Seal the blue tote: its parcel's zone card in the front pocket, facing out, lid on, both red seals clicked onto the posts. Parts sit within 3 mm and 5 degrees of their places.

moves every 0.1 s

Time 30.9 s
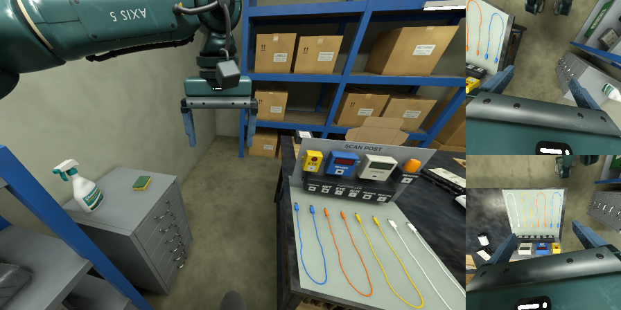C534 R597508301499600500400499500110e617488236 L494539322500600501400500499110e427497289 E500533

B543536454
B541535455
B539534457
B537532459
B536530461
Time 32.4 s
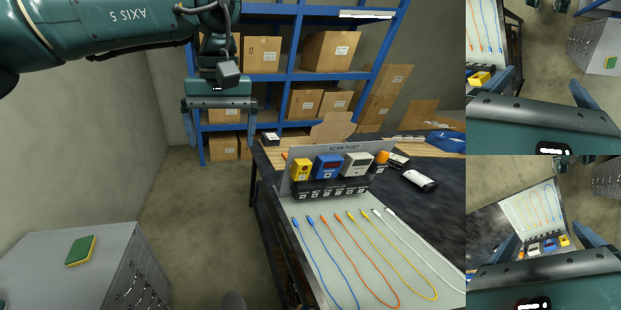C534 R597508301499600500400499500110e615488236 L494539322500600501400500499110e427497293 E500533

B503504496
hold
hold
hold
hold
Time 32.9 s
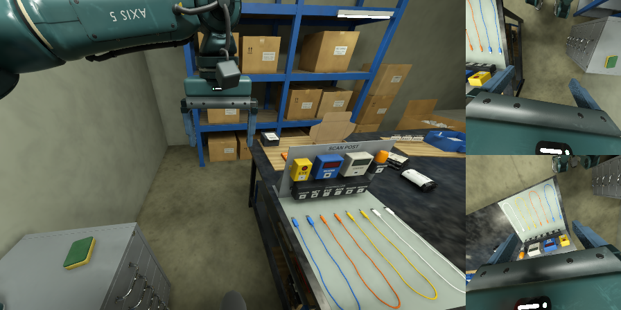C534 R597508301499600500400499500110e615488236 L494539322500600501400500499110e426497293 E500533

B501500500
B505501500
B510501500
B516502500
B522503501
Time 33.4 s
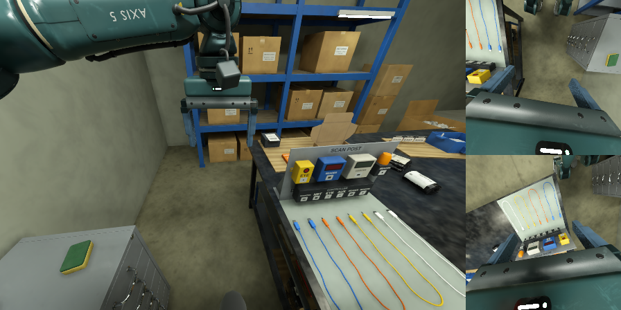C533 R597508301499600500400499500110e615488235 L494539322500600501400500499110e426497292 E500533

B527503501
B532504501
B536504501
B541505501
B546505501
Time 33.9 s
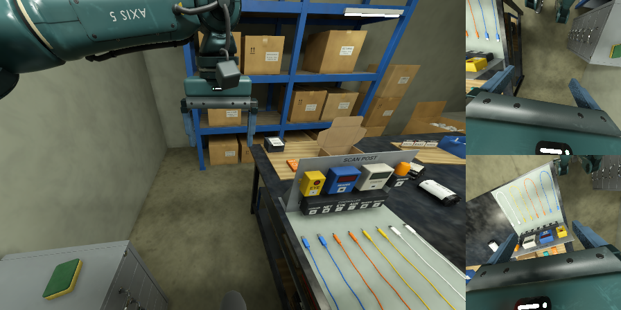C533 R597508301499600500400499500110e615488237 L494539322500600501400500499110e426498293 E500533

B551506501
B554507501
B558507501
B562507501
B565508502
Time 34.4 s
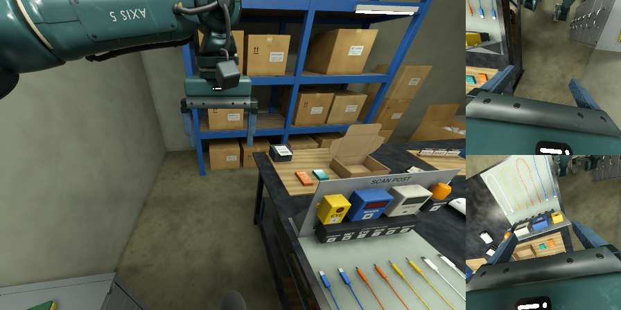C533 R597508301499600500400499500110e615488233 L494539322500600501400500499110e427498290 E500533

B567508502
B570508502
B572508501
B574509501
B575509502
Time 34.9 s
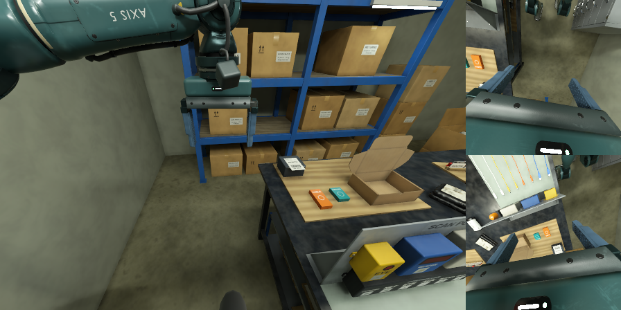C534 R597508301499600500400499500110e615488232 L494539322500600501400500499110e427497289 E500533

B576510502
B577509502
B577509502
B577509502
B576509502
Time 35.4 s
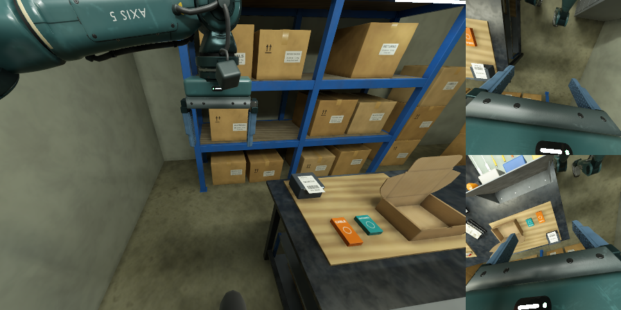C534 R597508301499600500400499500110e615488232 L494539322500600501400500499110e427497289 E500533

B575509502
B573509502
B571509501
B570508501
B567508501
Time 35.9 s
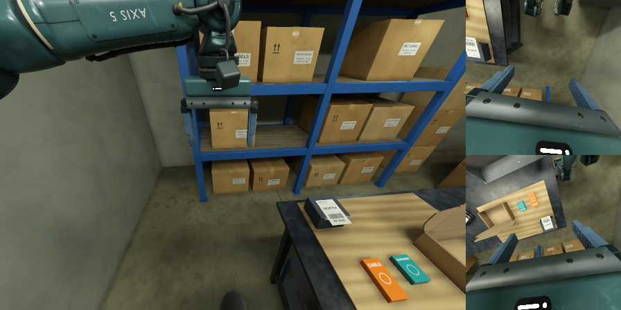C534 R597508301499600500400499500110e615488233 L494539322500600501400500499110e427497289 E500533

B564508502
B560507502
B557507502
B553506501
B549506501
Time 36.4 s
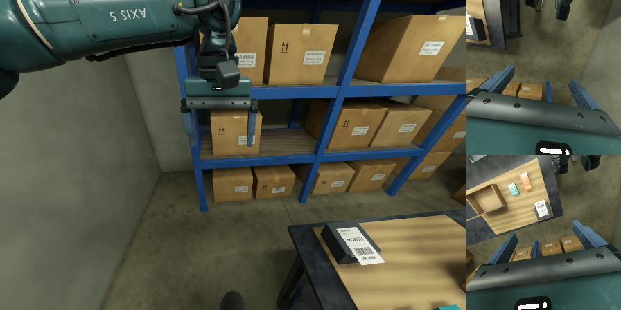C534 R597508301499600500400499500110e615488236 L494539322500600501400500499110e426497293 E500533

B544505501
B540505501
B535504501
B530504501
B525503500
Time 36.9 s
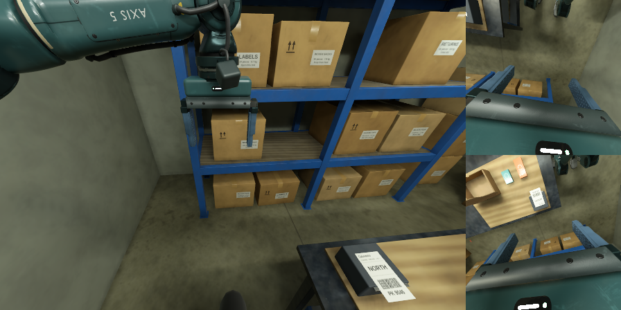C534 R597508301499600500400499500110e615488235 L494539322500600501400500499110e426497291 E500533

B520502500
B514501500
B508501500
B503501500
B503502497
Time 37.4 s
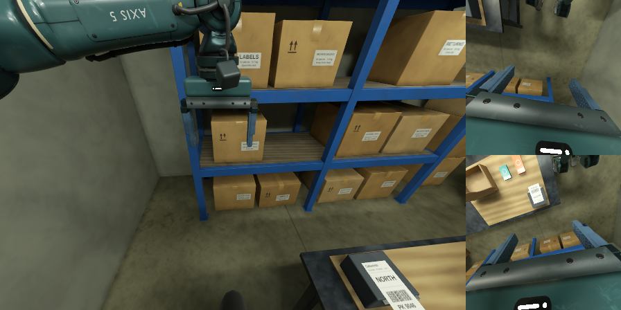C534 R597508301499600500400499500110e615488236 L494539322500600501400500499110e426497293 E500533

B505504491
B510507484
B514510478
B518514472
B521516466
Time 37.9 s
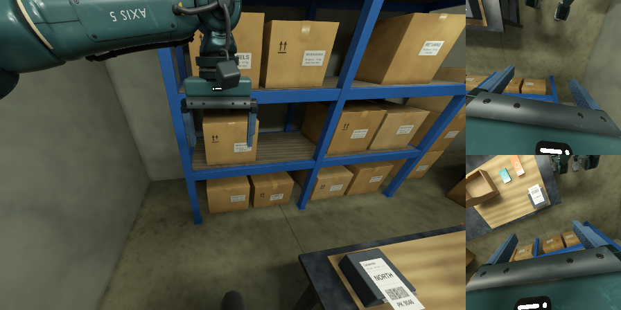C534 R597508301499600500400499500110e615488237 L494539322500600501400500499110e426497291 E500533

B525519460
B529521455
B532523449
B535525444
B538527440
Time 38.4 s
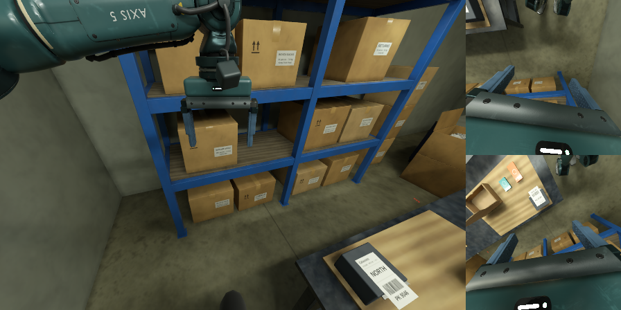C534 R597508301499600500400499500110e615488236 L494539322500600501400500499110e426497293 E500533

B541529436
B544530431
B547532427
B549533424
B550534422
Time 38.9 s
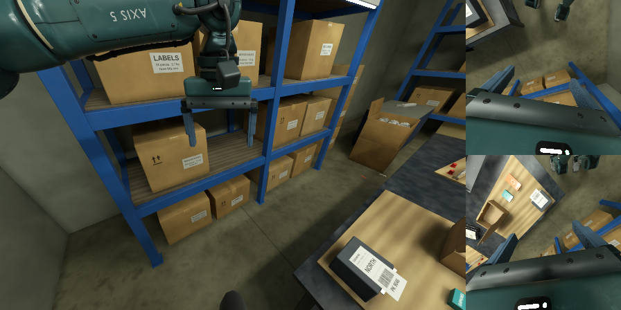C534 R597508301499600500400499500110e615488236 L494539322500600501400500499110e426497293 E500533

B551535420
B553536417
B554537415
B555537415
B555537415
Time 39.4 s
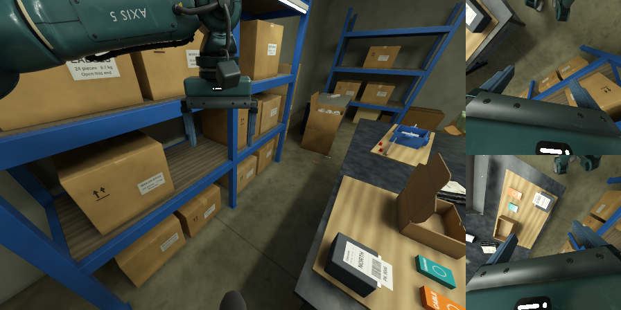C534 R597508301499600500400499500110e617488237 L494539322500600501400500499110e426498288 E500533

B555537415
B555537415
B554536416
B553536417
B552535419
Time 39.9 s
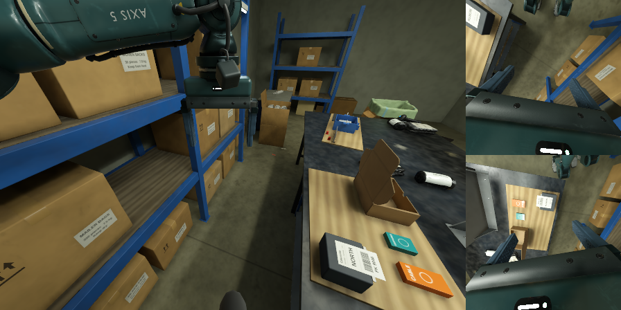C534 R597508301499600500400499500110e617488237 L494539322500600501400500499110e426497288 E500533

B550534421
B548533424
B546532428
B544531431
B541529436
